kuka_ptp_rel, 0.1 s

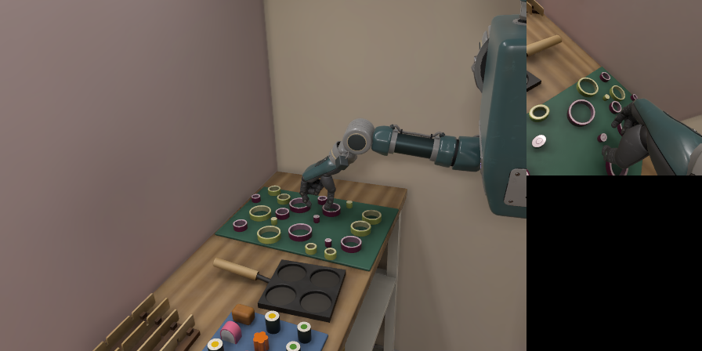R joints -11 38 9 107 36 -61 3, 458 -360 68, 2 -1 -100, 100 1 2, 22, tips 15 20 124, 16 70 125, 6 43 74, -10 40 66, -22 39 60. Torso joints 797. Base. Camera 149 622 660, 38 -82 -43, -92 -38 -9

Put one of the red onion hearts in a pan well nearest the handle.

PTP_REL {A1 0.00, A2 0.04, A3 0.02, A4 -0.16, A5 0.10, A6 0.11, A7 -0.11}
GRIP(21.1)
SET_index({index_x 0.1, index_y -3.8, index_z -0.4})
SET_ring({ring_x 0.2, ring_y 0.1, ring_z -1.8})
SET_little({little_x -0.1, little_y -0.1, little_z -1.0})
